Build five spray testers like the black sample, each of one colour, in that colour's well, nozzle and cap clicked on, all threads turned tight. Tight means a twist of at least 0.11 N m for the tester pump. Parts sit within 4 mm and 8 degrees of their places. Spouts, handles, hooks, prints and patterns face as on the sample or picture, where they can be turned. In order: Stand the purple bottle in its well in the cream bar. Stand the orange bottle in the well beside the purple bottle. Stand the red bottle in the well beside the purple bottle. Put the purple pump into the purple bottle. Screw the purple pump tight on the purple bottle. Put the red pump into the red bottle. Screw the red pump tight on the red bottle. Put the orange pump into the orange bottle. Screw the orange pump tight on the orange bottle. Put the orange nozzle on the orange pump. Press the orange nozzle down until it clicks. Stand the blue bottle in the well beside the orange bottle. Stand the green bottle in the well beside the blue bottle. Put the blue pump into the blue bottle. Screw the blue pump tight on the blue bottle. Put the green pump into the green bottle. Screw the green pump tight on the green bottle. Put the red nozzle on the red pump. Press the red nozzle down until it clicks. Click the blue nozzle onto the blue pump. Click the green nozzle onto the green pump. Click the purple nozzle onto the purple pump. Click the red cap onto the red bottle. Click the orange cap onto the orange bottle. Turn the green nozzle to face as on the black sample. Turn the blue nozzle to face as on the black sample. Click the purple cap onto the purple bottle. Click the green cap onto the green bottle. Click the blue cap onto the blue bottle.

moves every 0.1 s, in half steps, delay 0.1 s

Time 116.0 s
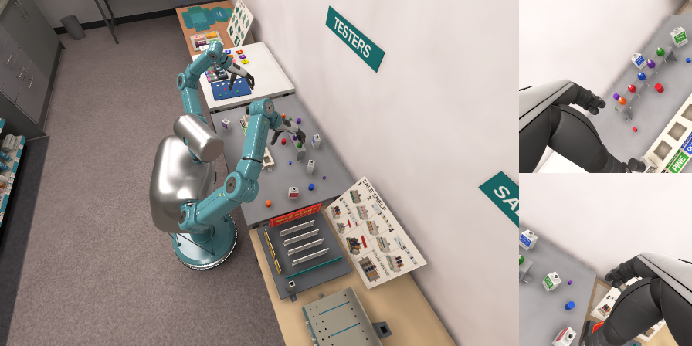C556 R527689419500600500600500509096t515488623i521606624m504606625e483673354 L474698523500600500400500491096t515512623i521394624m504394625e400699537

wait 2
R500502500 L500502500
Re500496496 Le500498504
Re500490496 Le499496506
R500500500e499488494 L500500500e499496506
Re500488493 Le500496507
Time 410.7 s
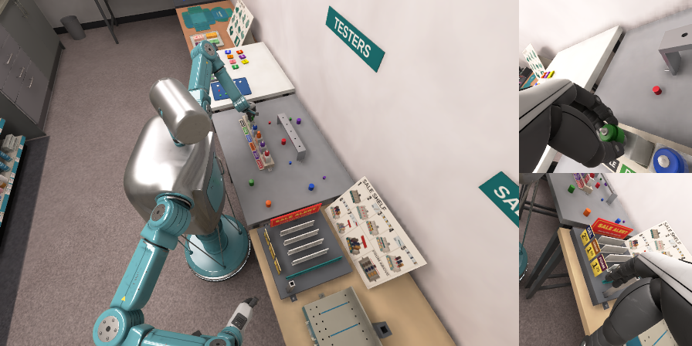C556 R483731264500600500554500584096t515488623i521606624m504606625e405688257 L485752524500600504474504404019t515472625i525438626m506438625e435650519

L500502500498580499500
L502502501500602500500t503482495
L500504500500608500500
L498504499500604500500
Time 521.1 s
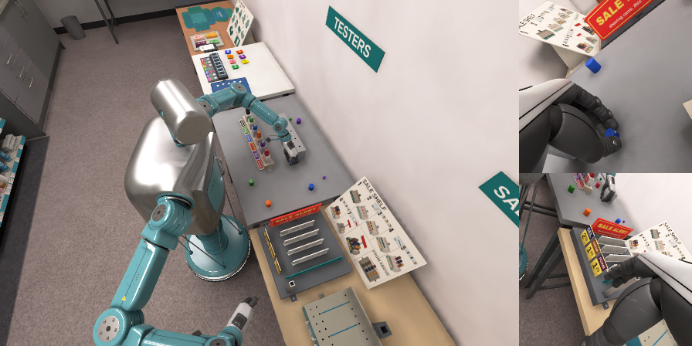C556 R483731264500600500554500584096t515488623i524605624m504606625e405688257 L540774456504600496438506578009t515464624i524441625m506440625e468699510

L499460502500504500500m500502499
L493436507500506500500
L485422517500506500500t500496499
L473414528500508500500
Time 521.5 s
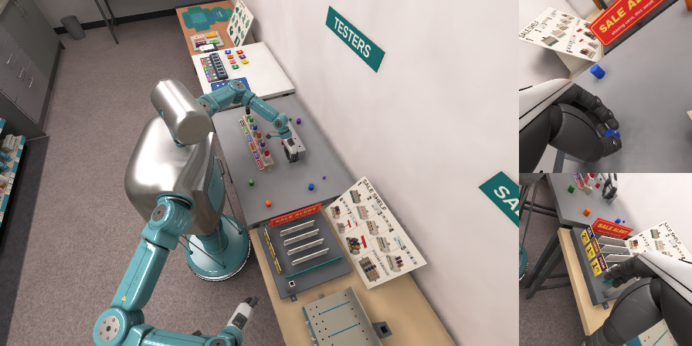C556 R483731264500600500554500584096t515488623i524605624m504606625e405688257 L540766457504600496440506580008t515464624i524442625m506441624e467695512

L461416539500510500500
L451428552499510502500t500495499m500503500
L443442561499508502500m500503499
L434454567500508500500t501494498
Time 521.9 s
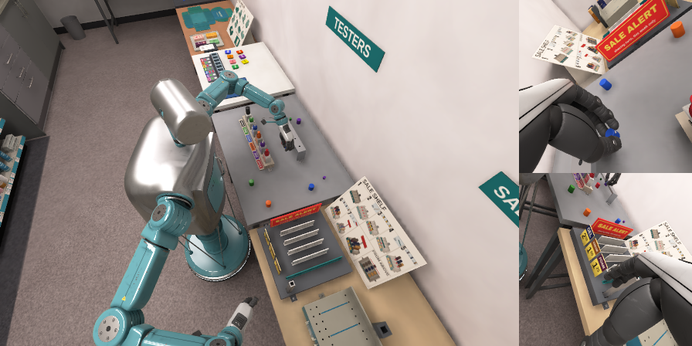C556 R483731264500600500554500584096t515488623i524605624m504606625e405688257 L532749465504600495445506583008t515464624i524442625m506441625e457685518

L432462571500510500500i499503499m500504498
L431472572499510502500
L430480574499508502500
L427488575500508500500e433454501
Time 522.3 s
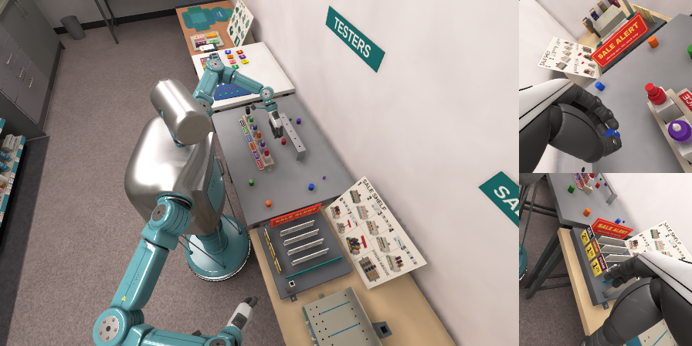C556 R483731264500600500554500584096t515488623i524605624m504606625e405688257 L518740480504600495450506587007t516464624i524442625m507441625e441673522

L427492575502510501500t500495499m500503499e438462497
L429494576502510501500t500496499m500502499e449470494
L429500576499510502500t500495499e450472492
L434508567499508502500t500495499i500502500e464484494
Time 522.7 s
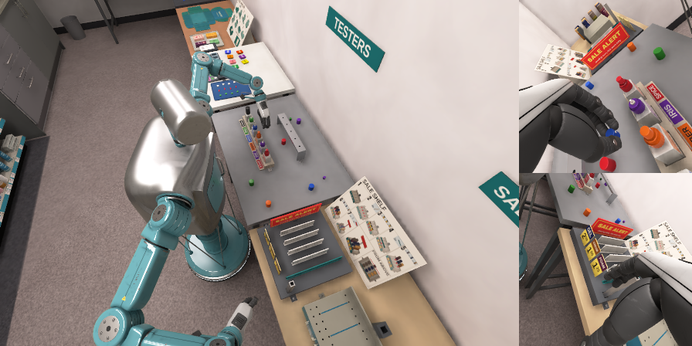C556 R483731264500600500554500584096t515488623i524605624m504606625e405688257 L502738496503600495456506590008t516464624i524442625m507441625e428664522

L447518554500508500500
L467528534502506501500
L486530515502504501500
L497520505
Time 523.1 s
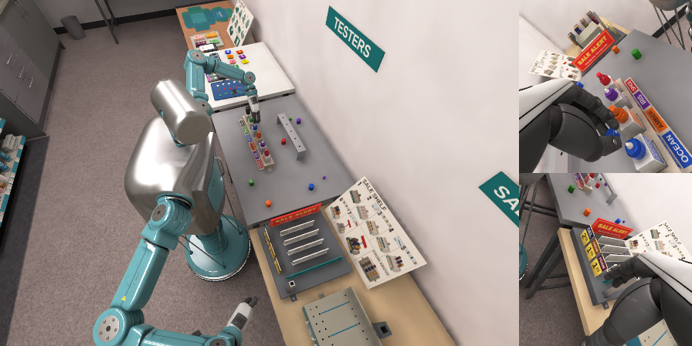C556 R483731264500600500554500584096t515488623i524605624m504606625e405688257 L491741507503600494461506592008t516464624i524442626m507441625e422662521

hold
L500502500
hold
hold
hold
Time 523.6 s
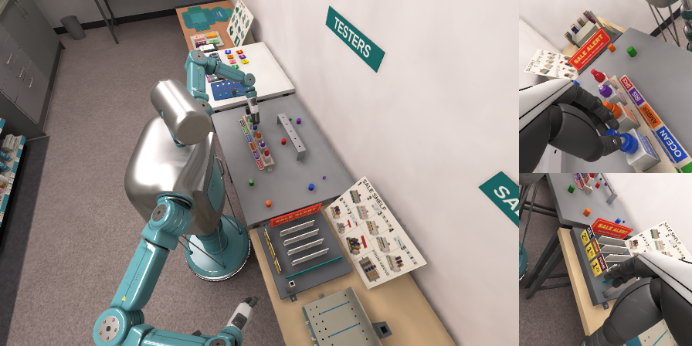C556 R483731264500600500554500584096t515488623i524605624m504606625e405688257 L490744508503600495462506592008t516464624i524442626m507441625e423663521

L501502498
L503506499500498500500
L502508501
L500508500
L500506500
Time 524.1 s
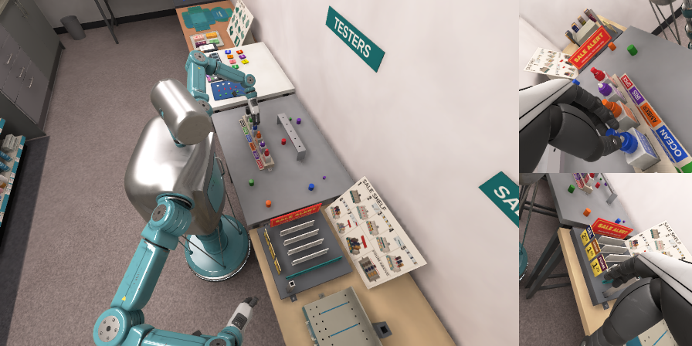C556 R483731264500600500554500584096t515488623i524605624m504606625e405688257 L491745508503600495461506592008t516464624i524442626m507441625e424663521

L500504500
hold
hold
Lt501495498i499503499m499503499
L497500501t501494498
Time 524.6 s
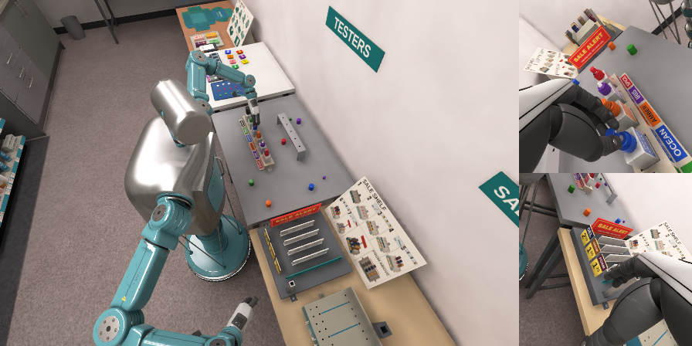C556 R483731264500600500554500584096t515488623i524605624m504606625e405688257 L491746508503600495461506592008t516464624i524442626m507441624e424663521

hold
Lt500495499
Lt500496499i499502499m500502500
hold
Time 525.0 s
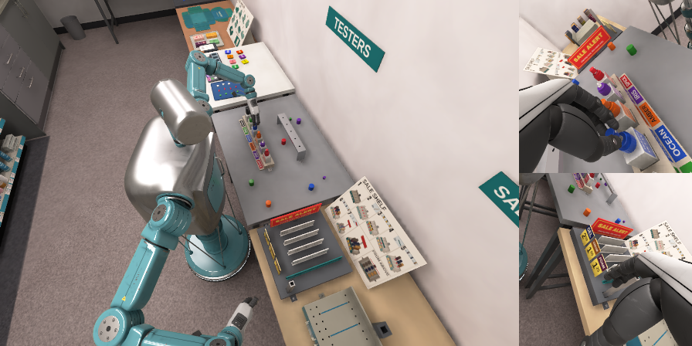C556 R483731264500600500554500584096t515488623i524605624m504606625e405688257 L490746508503600495461506592007t516463624i524442625m506441624e424663521

hold
L500500500
hold
hold
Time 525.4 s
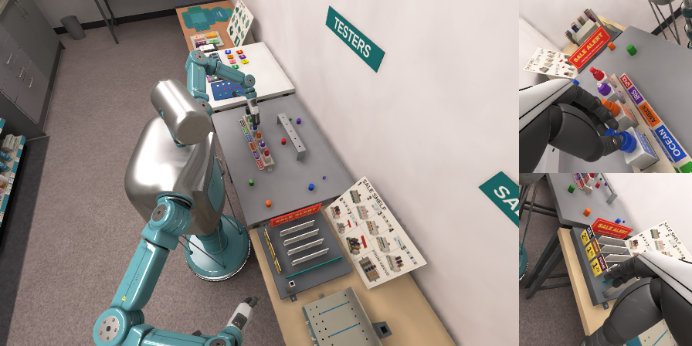C556 R483731264500600500554500584096t515488623i524605624m504606625e405688257 L490746508503600495461506592008t516464624i524442625m506441625e424663521

hold
hold
L500498500
hold
hold
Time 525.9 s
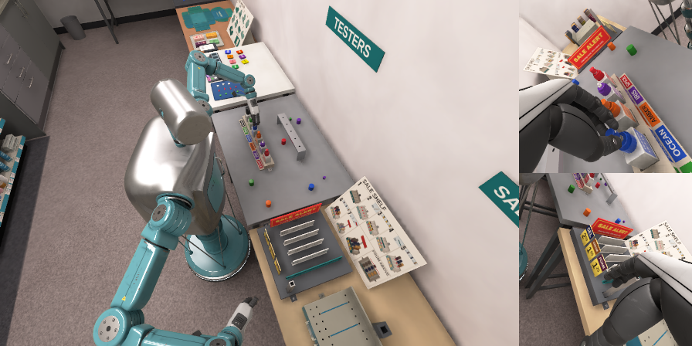C556 R483731264500600500554500584096t515488623i524605624m504606625e405688257 L490745508503600495461506592008t516464624i524442625m506441625e424663521

hold
hold
L499500502
hold
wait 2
